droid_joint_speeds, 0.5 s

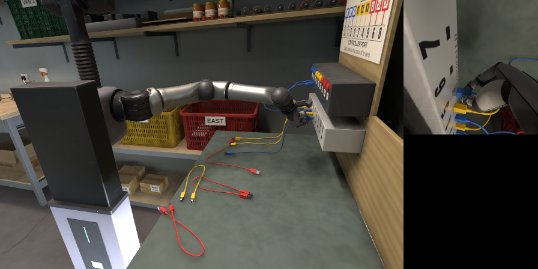R joints 93 41 -86 64 130 -68 115, 329 -773 183, 68 -72 -12, 1 16 -99, 0, tips 8 32 103, 13 50 107, 6 38 53, -9 36 47. Torso joints 740. Base. Camera -651 -598 521, 89 26 -39, 25 -97 -7

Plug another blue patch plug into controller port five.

[0.01, -0.04, 0.00, 0.05, 0.00, -0.01, -0.01, 1.00, 0.000, 0.000, 0.000, 0.000, 0.000, 0.000, 0.000, 0.000, 0.000, 0.000, 0.000, 0.000, 0.000, 0.000, 0.000, 0.000]
